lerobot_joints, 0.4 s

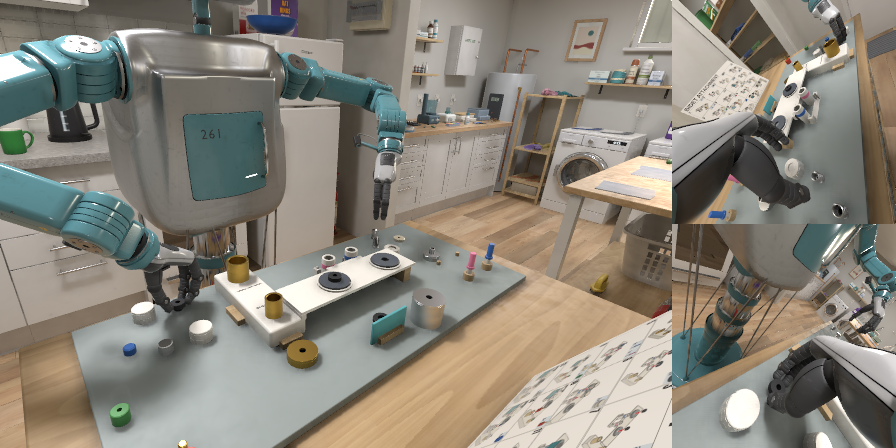R joints 64 68 -91 113 108 -52 -76, 313 -229 36, -1 3 -100, -26 97 3, 19, tips 15 29 124, 24 63 126, 6 63 125. L joints 52 79 -65 127 76 -44 -4, 384 257 122, 1 -1 -100, -64 77 -2, 66, tips 15 -6 125, 24 -87 126, 6 -87 126. Torso joints 372. Base. Camera 898 -439 436, -63 67 -39, 71 70 5
{"right_j1.pos": 64.4, "right_j2.pos": 67.7, "right_j3.pos": -90.8, "right_j4.pos": 112.9, "right_j5.pos": 107.9, "right_j6.pos": -52.1, "right_j7.pos": -76.4, "right_grip.pos": 20, "right_thumb_x.pos": 15.4, "right_thumb_y.pos": 28.7, "right_thumb_z.pos": 124.2, "right_index_x.pos": 23.9, "right_index_y.pos": 62.5, "right_index_z.pos": 125.9, "right_middle_x.pos": 6.0, "right_middle_y.pos": 62.7, "right_middle_z.pos": 125.4, "left_j1.pos": 52.2, "left_j2.pos": 78.8, "left_j3.pos": -64.5, "left_j4.pos": 126.6, "left_j5.pos": 76.4, "left_j6.pos": -43.8, "left_j7.pos": -4.2, "left_grip.pos": 68, "left_thumb_x.pos": 15.4, "left_thumb_y.pos": -6.5, "left_thumb_z.pos": 124.5, "left_index_x.pos": 23.6, "left_index_y.pos": -86.8, "left_index_z.pos": 125.8, "left_middle_x.pos": 6.5, "left_middle_y.pos": -87.3, "left_middle_z.pos": 125.6, "t1.pos": 372.0, "forward.pos": 0.0, "left.pos": 0.0, "turn_left.pos": 0.0}

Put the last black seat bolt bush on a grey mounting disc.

{"right_j1.pos": 68.8, "right_j2.pos": 70.2, "right_j3.pos": -87.6, "right_j4.pos": 119.9, "right_j5.pos": 106.3, "right_j6.pos": -52.8, "right_j7.pos": -63.0, "right_grip.pos": 4, "right_thumb_x.pos": 16.0, "right_thumb_y.pos": 37.3, "right_thumb_z.pos": 122.1, "right_index_x.pos": 22.9, "right_index_y.pos": 56.5, "right_index_z.pos": 123.9, "right_middle_x.pos": 6.0, "right_middle_y.pos": 57.7, "right_middle_z.pos": 123.4, "left_j1.pos": 52.2, "left_j2.pos": 78.8, "left_j3.pos": -64.5, "left_j4.pos": 126.6, "left_j5.pos": 76.5, "left_j6.pos": -43.8, "left_j7.pos": -4.3, "left_grip.pos": 69, "left_thumb_x.pos": 15.5, "left_thumb_y.pos": -6.2, "left_thumb_z.pos": 124.5, "left_index_x.pos": 23.6, "left_index_y.pos": -87.1, "left_index_z.pos": 125.8, "left_middle_x.pos": 6.4, "left_middle_y.pos": -87.9, "left_middle_z.pos": 125.6, "t1.pos": 372.0, "forward.pos": 0.0, "left.pos": 0.1, "turn_left.pos": 0.0}
